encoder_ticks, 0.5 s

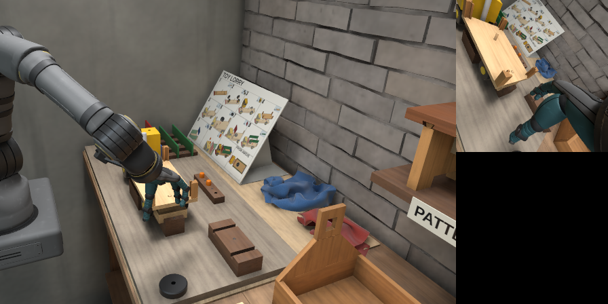R joints 54 13 -3 102 42 62 -95, 367 -275 143, -1 0 -100, 94 33 -1, 76, tips 13 -5 105, 20 84 105, 5 84 105. Torso joints 472. Camera 147 -914 576, 45 79 -41, 88 -47 6
2659,2197,2013,3213,2521,2754,966,76,13,-5,105,20,84,105,5,84,105,472

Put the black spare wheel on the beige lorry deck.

2767,2448,2019,3006,2536,2787,837,76,13,-5,105,20,84,105,5,83,105,472
